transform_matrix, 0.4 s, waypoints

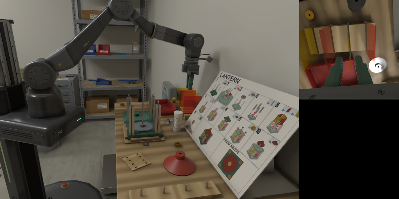R 662 315 156, -1 0 -100, 31 -95 0, 22. Base. Camera 688 -660 406, -22 92 -32, 97 24 3
matrix: 0.950 0.312 -0.006 0.662 0.312 -0.950 0.001 0.315 -0.006 -0.003 -1.000 0.156; gripper: 0.022
base: 0.000 0.000 0.000

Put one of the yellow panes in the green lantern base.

matrix: 0.950 0.312 0.005 0.663 0.312 -0.950 0.003 0.313 0.005 -0.001 -1.000 0.116; gripper: 0.000
